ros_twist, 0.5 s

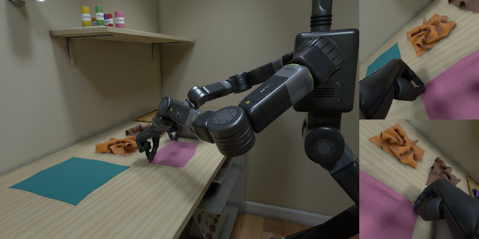R 557 -13 823, 0 4 -100, 100 0 0, 0, tips 15 42 124, 17 57 125, 7 45 63, -10 43 56, -22 42 51. L 559 225 823, 0 -4 -100, -100 0 0, 0, tips 15 -41 125, 16 -53 126, 6 -45 63, -10 -43 56, -22 -42 51. Base. Camera 100 1043 1191, 37 -90 -24, -93 -37 -2

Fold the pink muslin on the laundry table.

right_twist: {linear: {x: 0.000, y: 0.000, z: 0.000}, angular: {x: 0.00, y: 0.00, z: 0.00}}
right_gripper: {position: 0.000}
right_thumb: {thumb_x: 0.000, thumb_y: 0.000, thumb_z: 0.000}
right_index: {index_x: 0.000, index_y: 0.000, index_z: 0.000}
right_middle: {middle_x: 0.000, middle_y: 0.000, middle_z: 0.000}
right_ring: {ring_x: 0.000, ring_y: 0.000, ring_z: 0.000}
right_little: {little_x: 0.000, little_y: 0.000, little_z: 0.000}
left_twist: {linear: {x: -0.001, y: 0.002, z: 0.002}, angular: {x: 0.00, y: 0.00, z: 0.00}}
left_gripper: {position: 0.000}
left_thumb: {thumb_x: 0.000, thumb_y: 0.000, thumb_z: 0.000}
left_index: {index_x: 0.000, index_y: 0.000, index_z: 0.000}
left_middle: {middle_x: 0.000, middle_y: 0.000, middle_z: 0.000}
left_ring: {ring_x: 0.000, ring_y: 0.000, ring_z: 0.000}
left_little: {little_x: 0.000, little_y: 0.000, little_z: 0.000}
cmd_vel: {linear: {x: 0.000, y: 0.000}, angular: {z: 0.000}}
